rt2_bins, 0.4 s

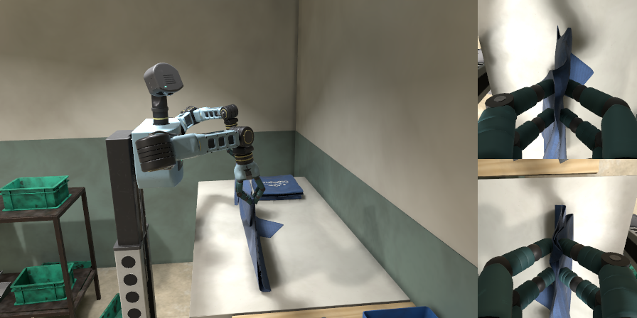R 377 -314 353, 16 0 -99, -99 0 -16, 1, tips 19 -10 129, 19 7 128, -19 8 128, -19 -8 129. L 377 273 353, 15 0 -99, 99 1 15, 1, tips 19 10 129, 19 -7 128, -19 -8 129, -19 9 129. Base. Camera 244 -1409 801, 8 96 -27, 100 -9 -2

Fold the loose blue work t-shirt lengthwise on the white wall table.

0 123 127 170 128 118 127 255 128 128 128 128 128 128 128 128 128 128 128 128 124 128 171 128 119 127 255 128 128 128 128 128 128 128 128 128 128 128 128 128 128 128
